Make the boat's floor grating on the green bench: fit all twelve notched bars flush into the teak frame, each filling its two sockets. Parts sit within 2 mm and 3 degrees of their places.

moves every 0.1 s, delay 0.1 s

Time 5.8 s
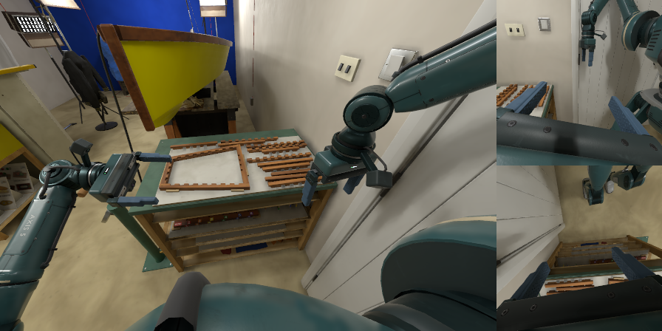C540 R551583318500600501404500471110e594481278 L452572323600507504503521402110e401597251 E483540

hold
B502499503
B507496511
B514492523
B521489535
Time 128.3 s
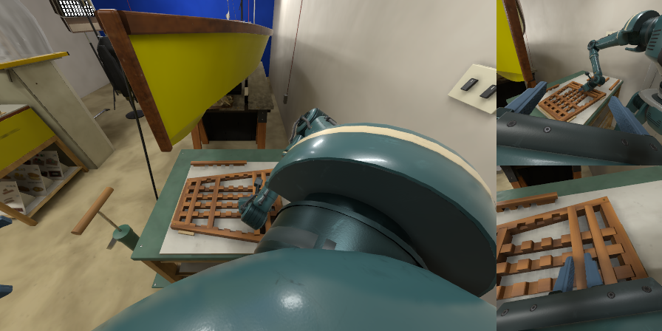C544 R511646355506564577599489501019e549563353 L407571276578507562560521423110e408596187 E447543

R501504500500500506500
R501505500500500506500
R501505500500500505500
hold
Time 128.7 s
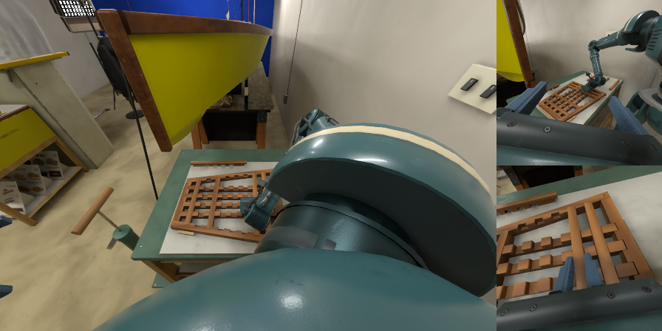C544 R511648355501564577600497501019e551563352 L407571276578507562560521423110e408596187 E447543

hold
hold
R500500500500500500511
hold
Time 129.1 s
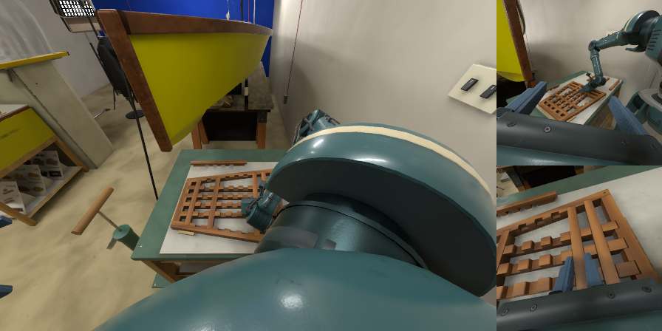C544 R511648355500564577600500501019e552563352 L407571276578507562560521423110e408596187 E447543

hold
hold
R500498500
R500492500
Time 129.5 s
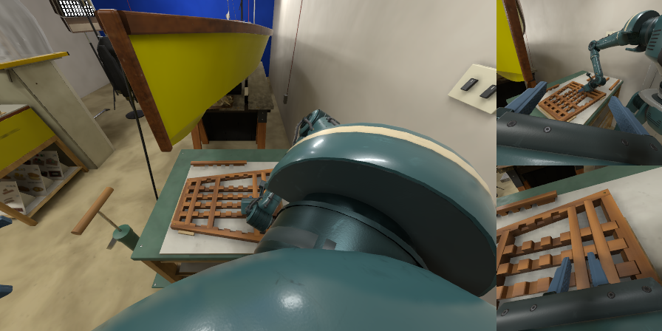C544 R511648355500564577600500501030e552563352 L407571276578507562560521423110e408596187 E447543

R503483499500502500500
R508473496500504500500
R517473492500508500500
R528483487500514500500
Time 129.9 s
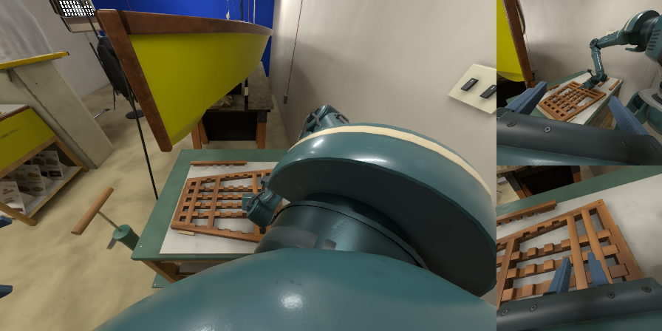C544 R513640354503564577600500496030e556560352 L407571276578506562560521423110e408596187 E447543

R534493484500518500500
R537498482499519500500
R537500482499519500500
R537500482500519500500
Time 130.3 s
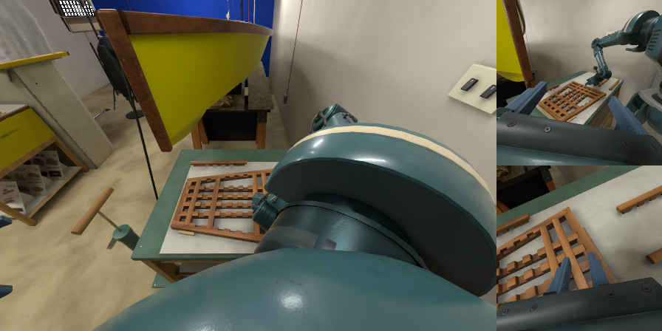C544 R528636347522565573596500471030e560559351 L407571276578506562560521423110e408596187 E447543

R537500482500520500500e506499498
R537500481500520500500e506498498
R537500480500519500500
R537501480499519500500
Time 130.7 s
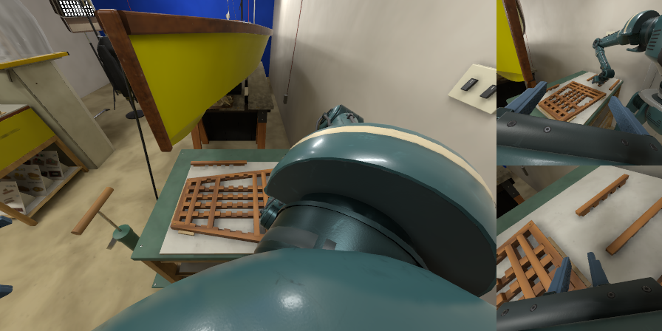C544 R544636339542565564583500445030e563559349 L407571276578506562560521423110e408596187 E447543

R536500480499519500500
R535500480499519500500
R536500480499520500500
R536500480500520500500
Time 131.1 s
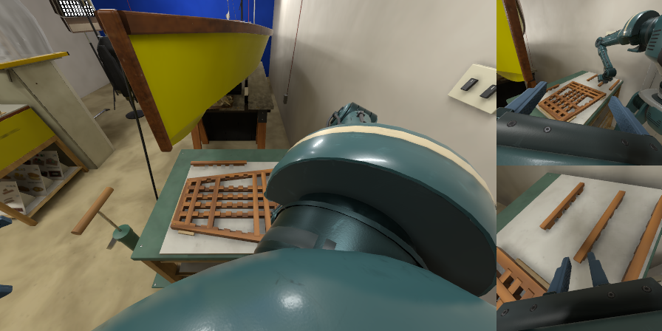C544 R560637330558566549564500424030e569556347 L407571276578506562560521423110e408596187 E447543

R535501480500519500500
R534501479499519500500
R535500479499519500500
R534500479500519500500
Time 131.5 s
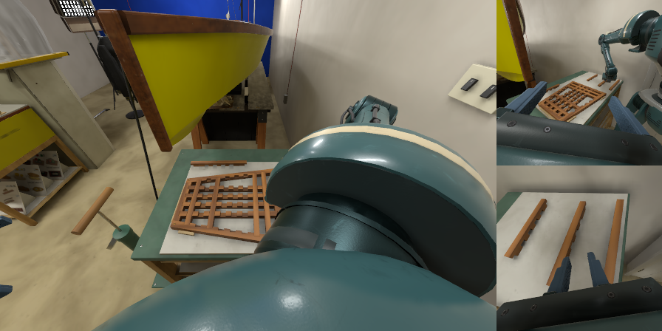C544 R575637321569566530540500408030e576551344 L407571276578506562560521423110e408596187 E447543

R535501479500520500500
R534502479499520501500
R530504481499517501500
R524507484500514500500
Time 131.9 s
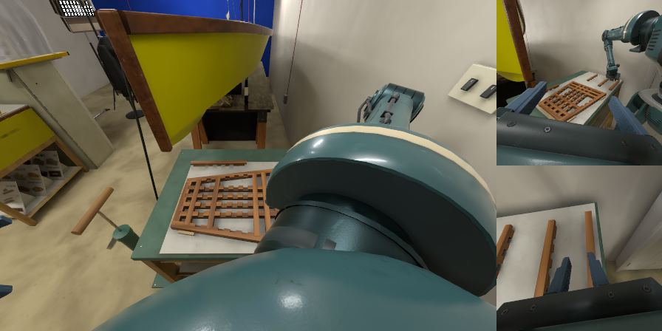C544 R590637312574566509512500401030e582543340 L407571276578506562560521423110e408596187 E447543

R516507490500510500500
R508503495
R502501498
hold
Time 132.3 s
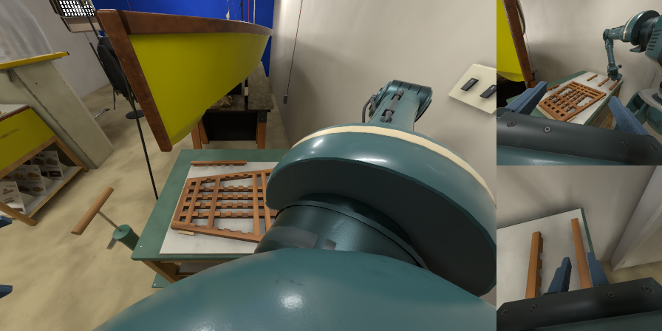C544 R596639309575566501501500400030e583540339 L407571276578507562560521423110e408596187 E447543

hold
hold
R500502501
R500504501
R501510500
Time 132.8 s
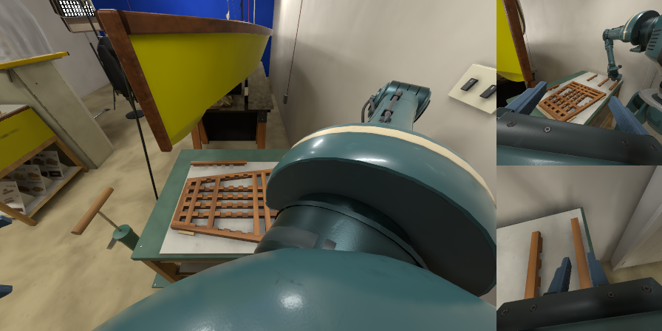C544 R596640309575567501501500400030e583541339 L407571276578507562560521423110e408596187 E447543

R501515500
R500517500
R500515500
R500510500
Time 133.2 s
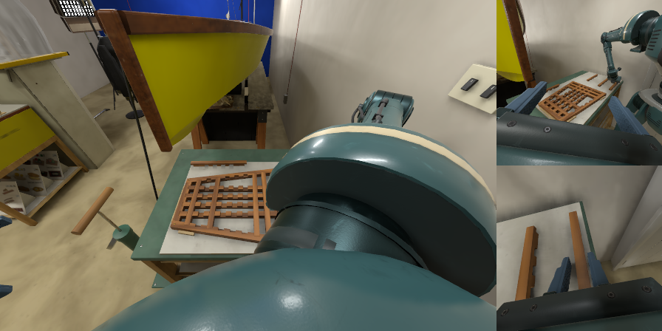C544 R596646309575567501501500400030e580546341 L407571276578507562560521423110e408596187 E447543

R500504500
R500501500
hold
R500500500500500500470
hold
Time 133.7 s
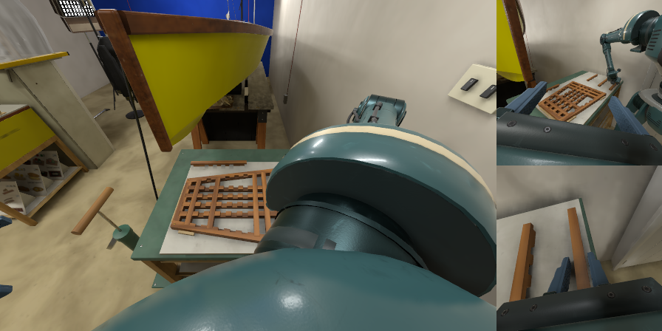C544 R596648309575567501501500400030e579549342 L407571276578507562560521423110e408596187 E447543

hold
hold
hold
hold
R500497500
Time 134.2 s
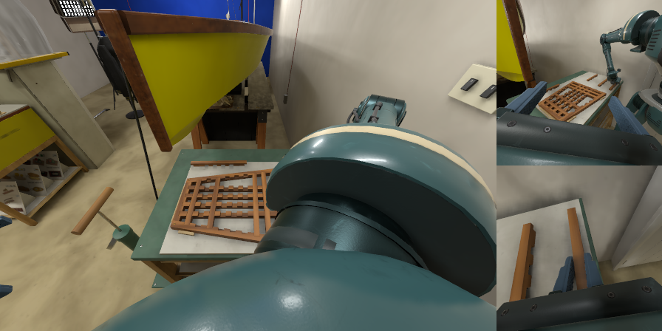C544 R596648309575567501501500400019e579549342 L407571276578507562560521423110e408596187 E447543

R500492500
R498483502
R495473504500498500500
R486472510500494500500
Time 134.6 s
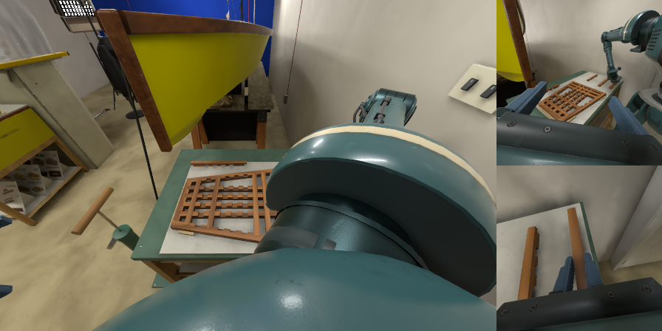C544 R595643309575567501501500400019e581545341 L407571276578507562560521423110e408596187 E447543

R474480519500488499500
R463490527499483499500
R457497530499481499500
R456500529499480500500
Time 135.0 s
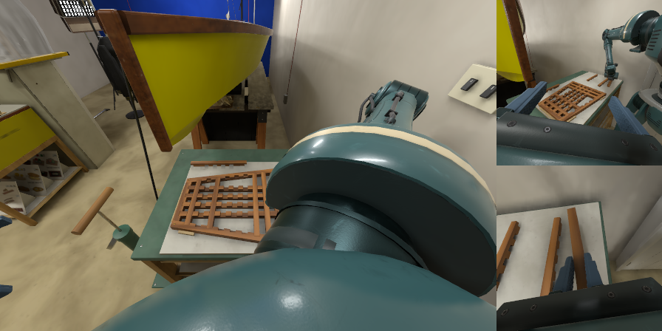C544 R583635318573566514520498402019e582541340 L407571276578507562560521423110e408596187 E447543

R456500529499480500500
R454500529499480499500
R454500527499480499500
R454500525499480500500
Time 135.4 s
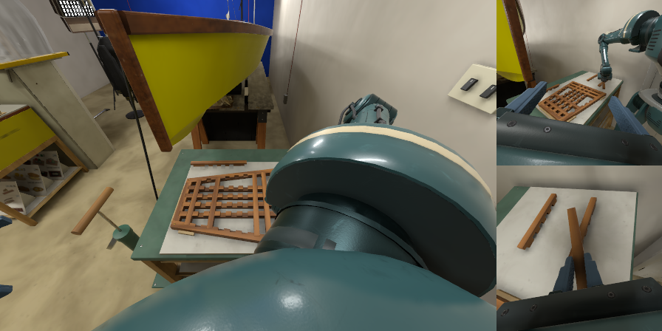C544 R561635332566566536551496414019e573553345 L407571276578507562560521423110e408596187 E447543

R454500524499480500500
R454500523500481499500
R454500521500480499500
R453500519499480499500
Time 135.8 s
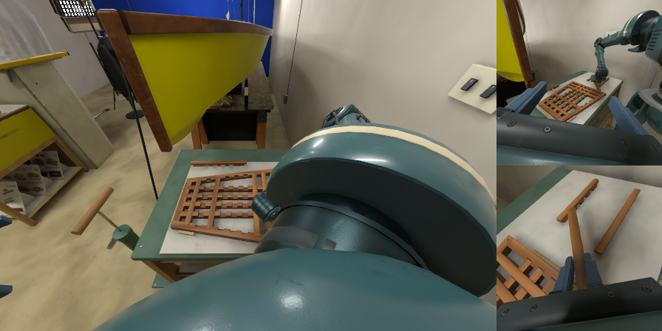C544 R543636340555566551571494430019e567558348 L407571276578507562560521423110e408596187 E447543

R454500517499481499500
R454500516499481499500e476507507
R454500515500480499500e476505507
R453499513500480500500
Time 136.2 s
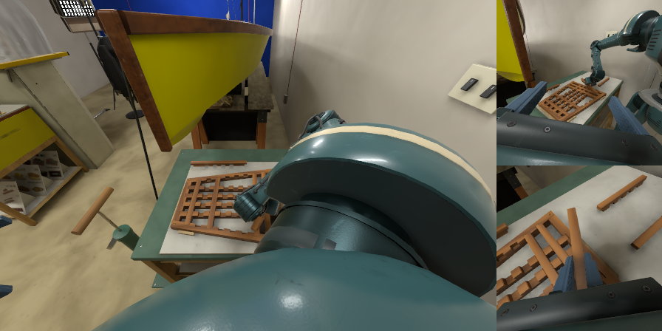C544 R523636348540566564588492454019e557563351 L407571276578507562560521423110e408596187 E447543

R453500511499480499500
R452500510499480499500
R453500509500481499500
R458501508500482499500
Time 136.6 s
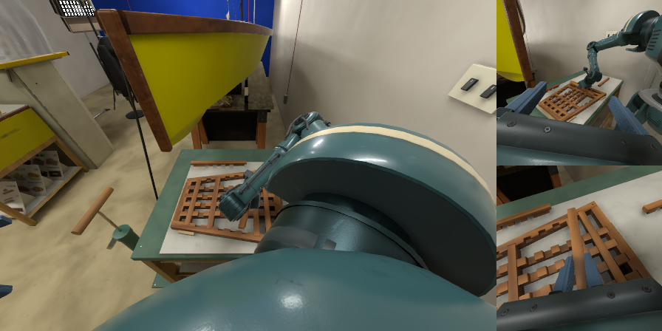C544 R503636353521566572598490481019e547565353 L407571276578507562560521423110e408596187 E447543

R465504506500485500500
R477508504500490500500
R490513501
R497512500
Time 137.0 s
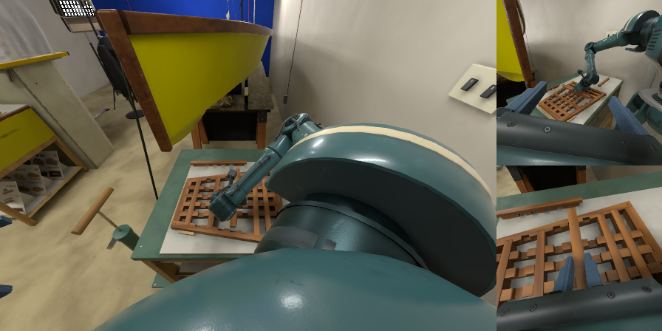C544 R490638355507566575599489500019e540567353 L407571276578507562560521423110e408596187 E447543

R500506500
hold
hold
R500500500
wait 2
R500502500
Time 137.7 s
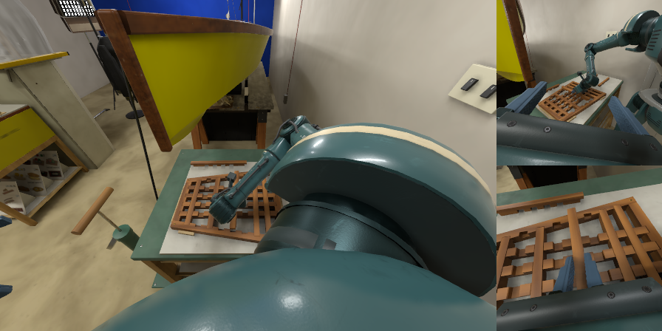C544 R490641355507566575599489500019e539568353 L407571276578507562560521423110e408596187 E447543

R500503500500499501500
R500504500
R500505500e496500500
R500507500
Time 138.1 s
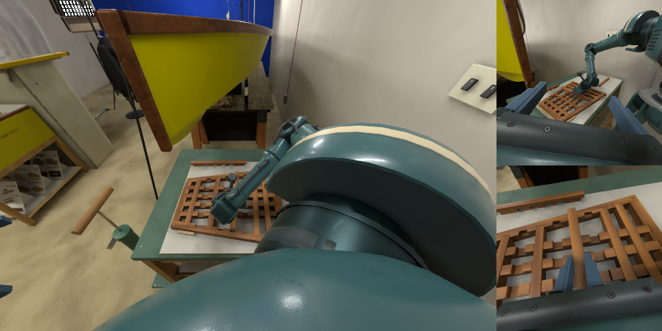C544 R490642355506566575599490501019e539568353 L407571276578507562560521423110e408596187 E447543

R500507500
R500506500
R500505500
R499504500
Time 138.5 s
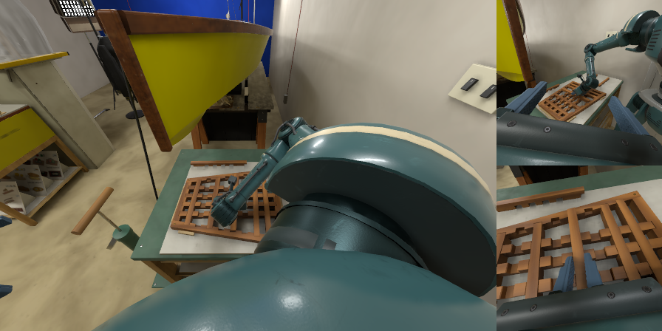C544 R489645355506566575599490501019e538569352 L407571276578507562560521423110e408596187 E447543

hold
R499501500
R499501500
R499501500500500501500
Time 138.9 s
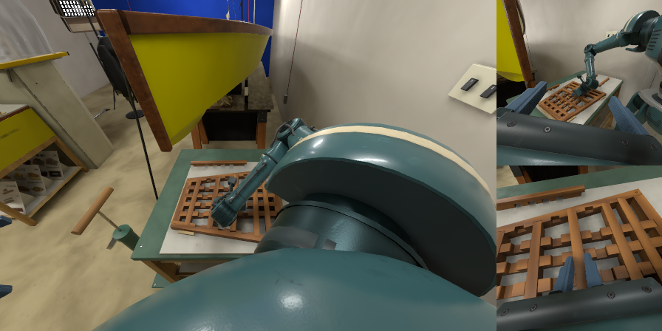C544 R489646355506566575599490501019e537570352 L407571276578507562560521423110e408596187 E447543

R499502500500500502500
R500503500500500504500
R500504500500500506500
R500505500500500506500
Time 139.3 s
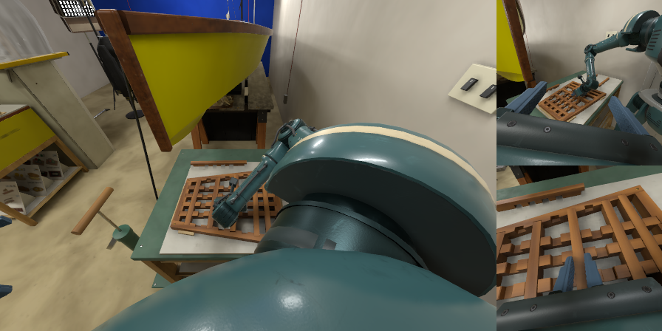C544 R489647355504566575600494501019e538570352 L407571276578507562560521423110e408596187 E447543

R500504500500500505500
R500503500500500503500
hold
hold
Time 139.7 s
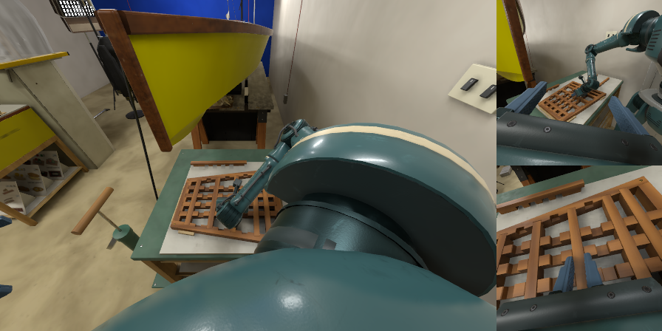C543 R489648355500566575600500500019e540570352 L407571276578507562560521423110e408596187 E447543

R500501500500500500511
hold
hold
hold
R500497499
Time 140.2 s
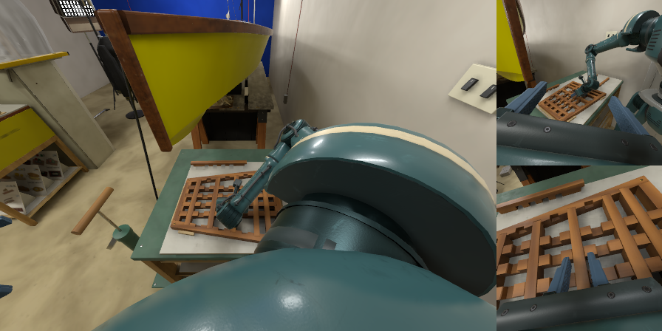C544 R489649355500566575600500501030e540571352 L407571276578507562560521423110e408596187 E447543

R500492500
R504483501500501500500
R511473502500504500500
R522473505500509500500
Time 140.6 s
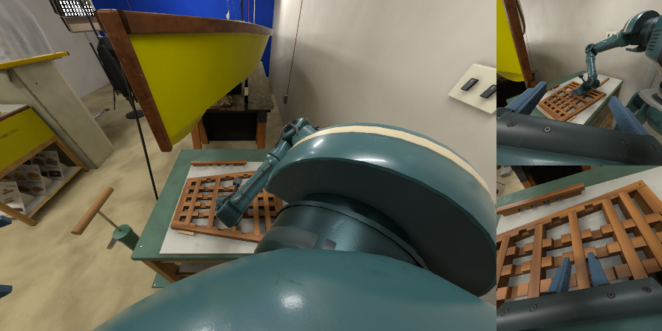C544 R490645355500566575600500500030e541569352 L407571276578506562560521423110e408596187 E447543

R534482509501514500500
R544492510501518500500
R547498510501519499500
R547500510501519499500
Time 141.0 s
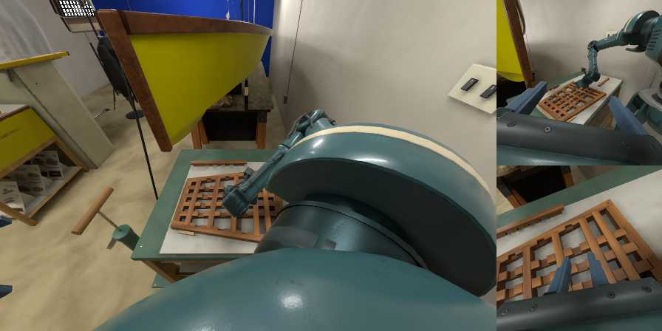C544 R503637358514566574598501481030e551563352 L407571276578506562560521423110e408596187 E447543

R547500510501519500500
R547500510500519500500
R547500509500519499500
R546500509500519499500
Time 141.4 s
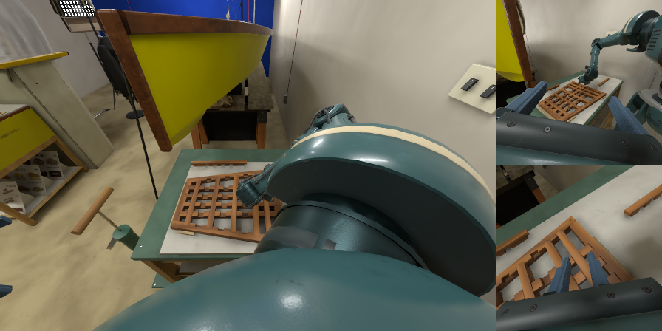C544 R526637363537565566587500451030e564557350 L407571276578506562560521423110e408596187 E447543

R546500508501519499500
R547500508501520500500
R546500508500519500500
R545500508500519499500
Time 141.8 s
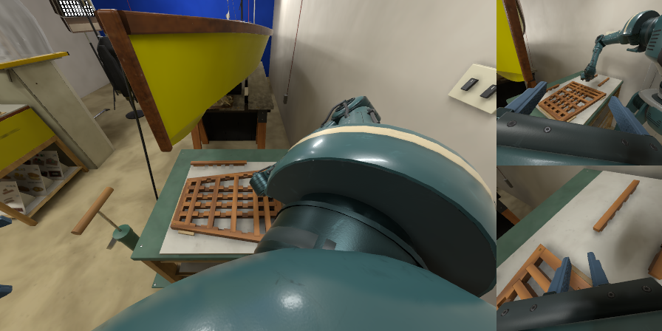C544 R544636366553564556572501431030e571552347 L407571276578506562560521423110e408596187 E447543

R545501508500519499500
R545501508500519500500
R546500508500519499500
R545500507500519499500
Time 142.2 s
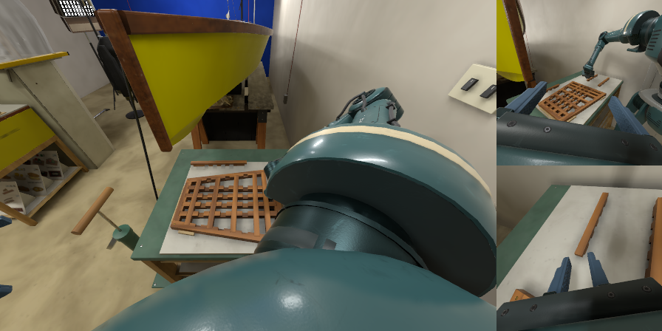C544 R564637370567564539550500413030e577546343 L407571276578506562560521423110e408596187 E447543

R544500507500519499500
R544500507500519500500
R544502507500519500500
R539504506500517499500
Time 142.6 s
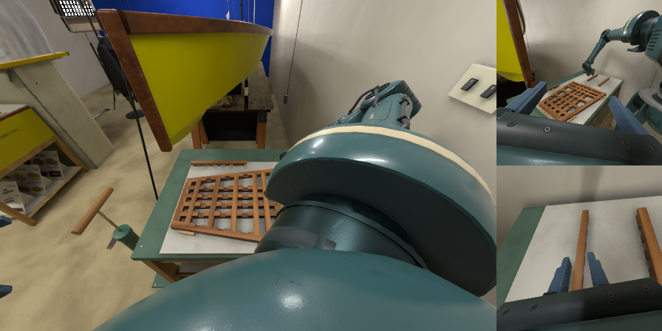C544 R583637373575563518523500403030e581542341 L407571276578507562560521423110e408596187 E447543

R532506505500514499500
R521506503500509500500
R510503502500504500500
hold
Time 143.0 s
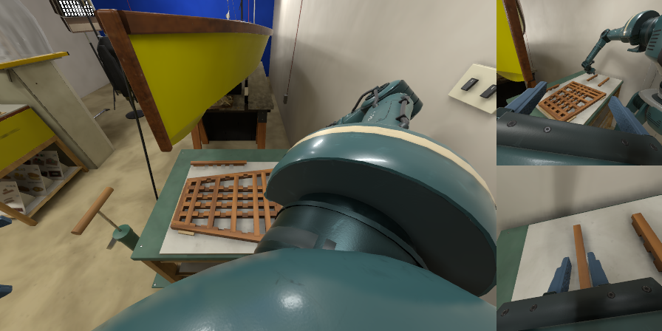C544 R598639375578562501502500400030e581542341 L407571276578507562560521423110e408596187 E447543

hold
R500502500
R501505500
R501511500
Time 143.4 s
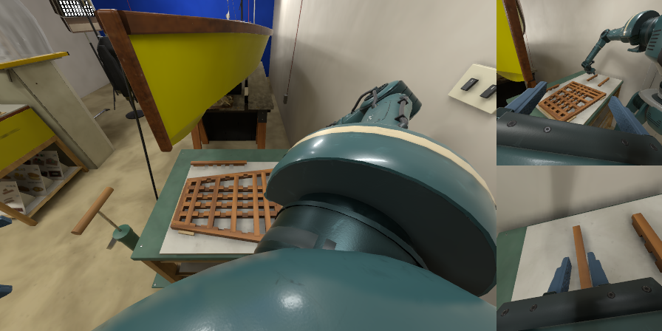C544 R598639376578562501502500400030e580543341 L407571276578507562560521423110e408596187 E447543

R501515499
R501517499
R500515500
R500510500
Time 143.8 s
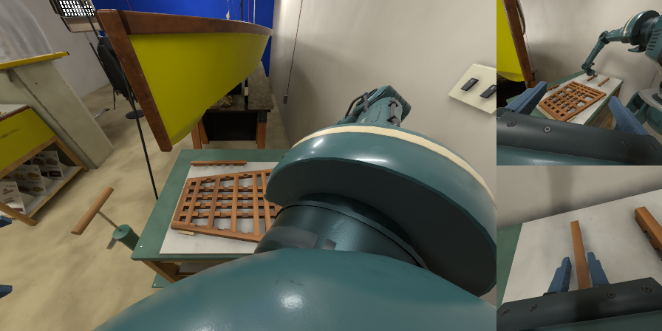C544 R599645375578562501502500400030e578546343 L407571276578507562560521423110e408596187 E447543

R500505500
R500501500500501500500
hold
R500500500
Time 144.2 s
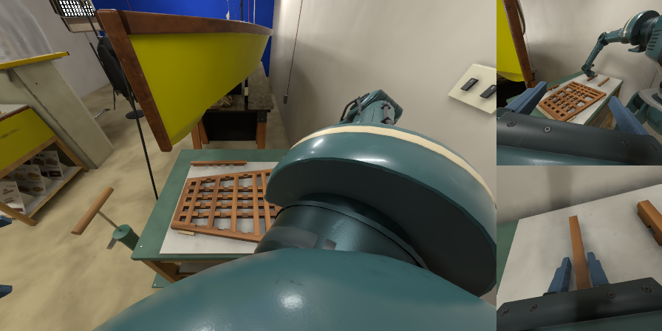C544 R599648375578562501501500400030e577548344 L407571276578507562560521423110e408596187 E447543

R500500500500500500470
hold
hold
hold
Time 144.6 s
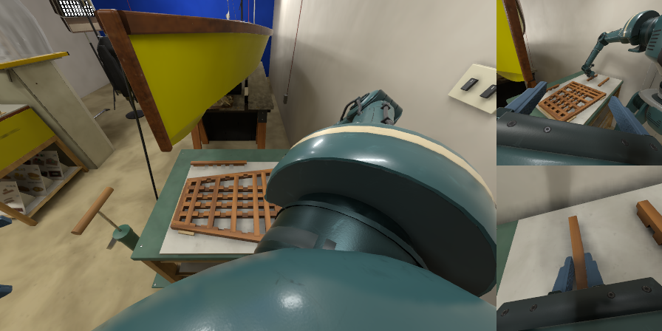C544 R599648375578562501501500400020e577548344 L407571276578507562560521423110e408596187 E447543

hold
R500495500
R499488500500499500500
R496477500500498500500
R490470499500496500500
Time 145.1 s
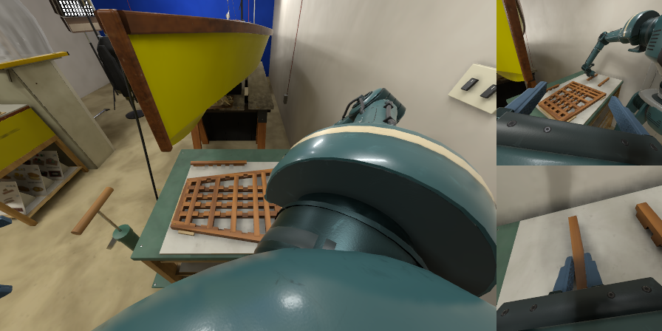C544 R599645375578562501501500400019e578546343 L407571276578507562560521423110e408596187 E447543

R475475497499492500500
R461486495499487500500
R451494494499484499500
R447498493499483499500
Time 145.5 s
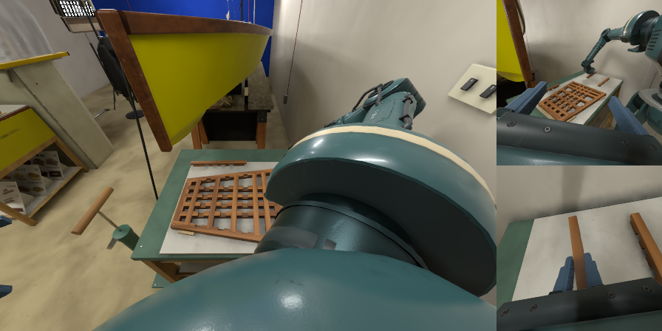C544 R588635374577563510513499401019e581541341 L407571276578507562560521423110e408596187 E447543

R444500493499482500500
R444500493499482500500
R445500493499482499500
R445500493499482499500e476518513
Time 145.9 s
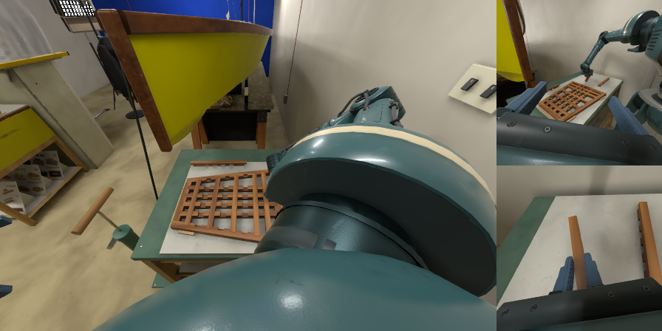C544 R565635371572563529539498408019e576547344 L407571276578507562560521423110e408596187 E447543

R445500493499483499500e471516514
R444499493499483500500
R444500492499482499500
R444500492499482499500
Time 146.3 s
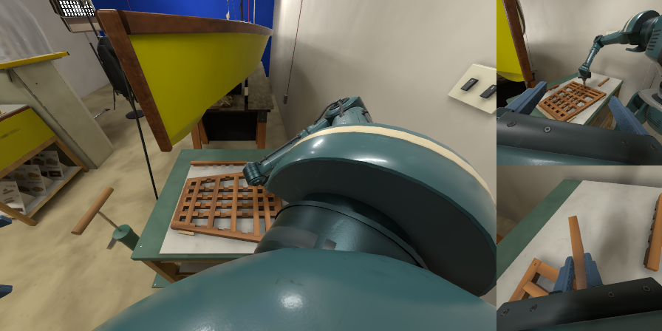C544 R541635368563562546561496421019e565554350 L407571276578507562560521423110e408596187 E447543

R444500493499482499500
R445500493499482499500
R445500492499482499500
R443500492499482500500e460510503
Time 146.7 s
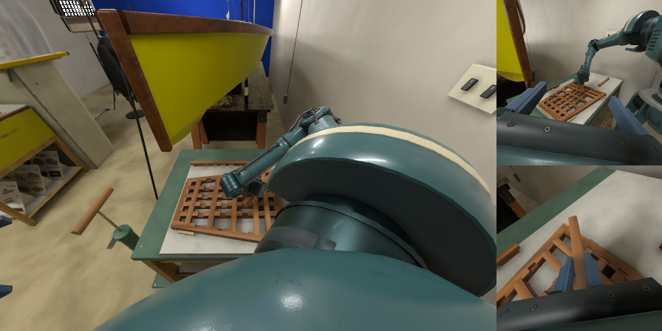C544 R516635365550562560580493440019e549562353 L407571276578507562560521423110e408596187 E447543

R443500492500482499500
R443500491500482499500
R443500491499482499500
R443500491499482499500
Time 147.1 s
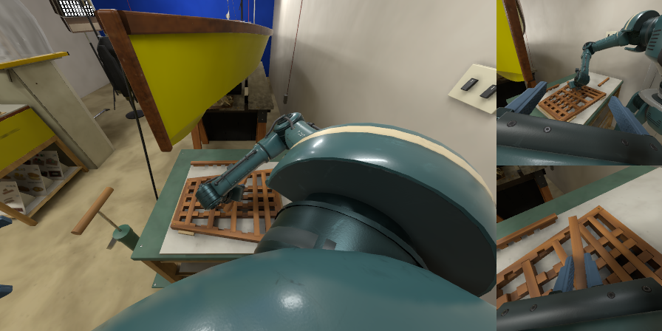C544 R492635361533562571593491464019e532567353 L407571276578507562560521423110e408596187 E447543

R443500491500482499500
R444500491500483500500
R454503492500486500500
R465507493500488500500
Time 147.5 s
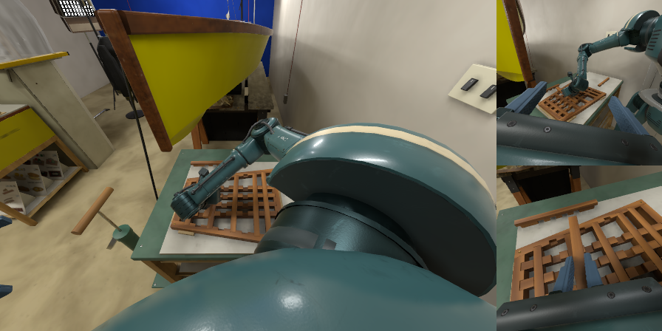C544 R467635357515562577599489489019e516569351 L407571276578507562560521423110e408596187 E447543

R480511496500493500500
R493513499
R499510500e496501498
R500505500
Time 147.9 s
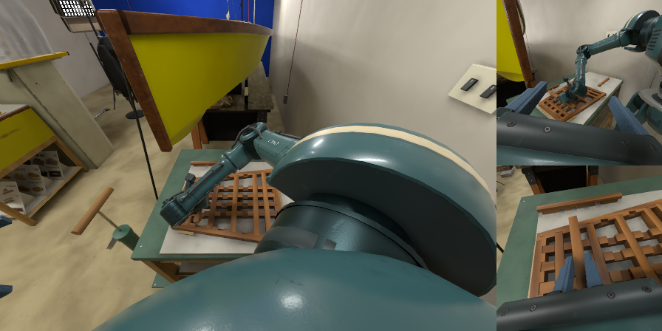C544 R457640355507562578599489500019e509571348 L407571276578507562560521423110e408596187 E447543

hold
hold
hold
R501501500
R501502500
